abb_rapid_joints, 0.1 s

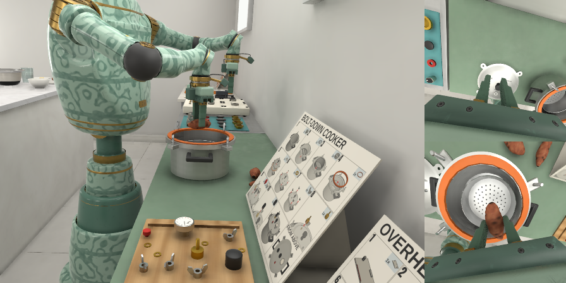R joints 72 25 -83 109 108 -115 78, 386 -70 186, 0 -1 -100, 68 -74 1, 34. L joints 66 65 -62 114 120 -119 -80, 411 331 252, 0 0 -100, 26 -97 0, 22. Torso joints 414. Base. Camera 689 -1120 422, -23 94 -27, 97 25 4
T_ROB_R: MoveAbsJ [71.7,25.4,-83.4,109.3,108.1,-115.3,77.9], vmax, fine, tool0;
T_ROB_R: g_MoveTo 33.7;
T_ROB_L: MoveAbsJ [65.9,65.0,-62.3,113.5,120.5,-119.0,-79.7], vmax, fine, tool0;
T_ROB_L: g_MoveTo 21.6;
Set_torso [413.9];
Set_base [0.0,0.0,0.0];

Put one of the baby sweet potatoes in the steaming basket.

T_ROB_R: MoveAbsJ [74.8,17.3,-86.7,105.6,108.8,-113.0,102.4], vmax, fine, tool0;
T_ROB_R: g_MoveTo 23.7;
T_ROB_L: MoveAbsJ [66.1,65.0,-62.3,113.6,120.7,-119.1,-79.4], vmax, fine, tool0;
Set_torso [412.9];
Set_base [0.1,0.1,0.0];
